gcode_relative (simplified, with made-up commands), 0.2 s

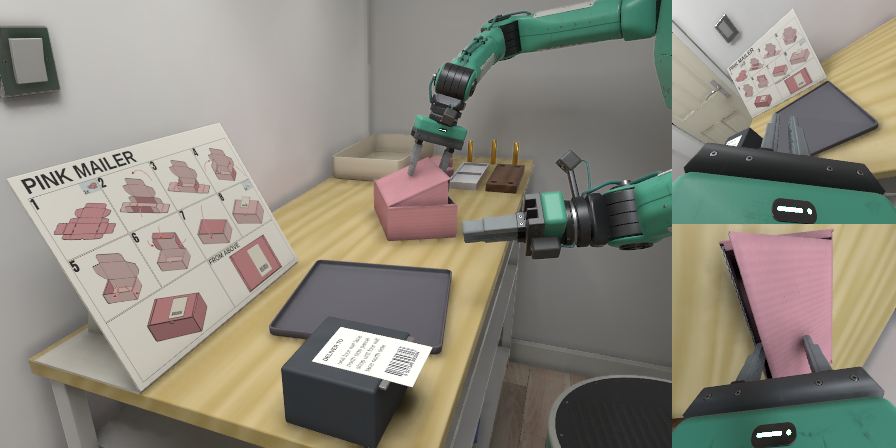R 609 -56 108, 28 7 -96, 92 26 29, 55. L 516 380 135, 99 1 -15, -10 -70 -70, 14. Base. Camera 545 1101 407, 22 -91 -34, -97 -22 -4

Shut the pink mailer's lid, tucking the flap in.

T1 G91 G1 X-2.1 Y0.0 Z-1.7 A0.3 B-1.0 C0.0 S53.9
T2 G91 G1 X-0.2 Y12.9 Z-0.4 A2.0 B-0.1 C-1.0 S14.0
